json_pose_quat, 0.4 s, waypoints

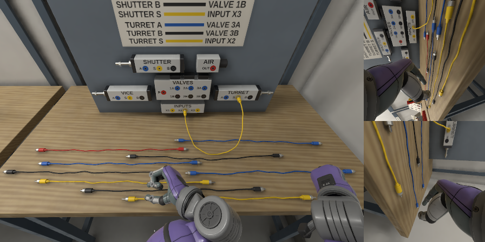R 355 -434 73, 2 -83 -56, 100 1 1, 9, tips 15 30 124, 15 64 125, 6 43 74, -10 40 66. L 352 88 70, 0 83 -56, -100 -1 0, 9, tips 15 -30 124, 15 -64 125, 7 -43 74, -10 -40 65. Base. Head 0 45. Camera 164 0 527, 71 0 -70, 0 -100 0
{"right": {"position": [0.355, -0.434, 0.073], "rotation": [0.338, 0.622, 0.627, -0.326], "gripper": 0.009, "thumb": [0.015, 0.030, 0.124], "index": [0.015, 0.064, 0.125], "middle": [0.006, 0.043, 0.074], "ring": [-0.010, 0.040, 0.066]}, "left": {"position": [0.352, 0.088, 0.070], "rotation": [0.333, -0.627, 0.622, 0.331], "gripper": 0.009, "thumb": [0.015, -0.030, 0.124], "index": [0.015, -0.064, 0.125], "middle": [0.007, -0.043, 0.074], "ring": [-0.010, -0.040, 0.065]}, "base": [0.000, 0.000, 0.000], "head": [0.000, 0.780]}

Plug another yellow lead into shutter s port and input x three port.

{"left": {"position": [0.352, 0.089, 0.070], "thumb": [0.016, -0.030, 0.124], "middle": [0.006, -0.044, 0.073], "ring": [-0.010, -0.040, 0.066]}, "base": [0.000, 0.049, 0.000]}
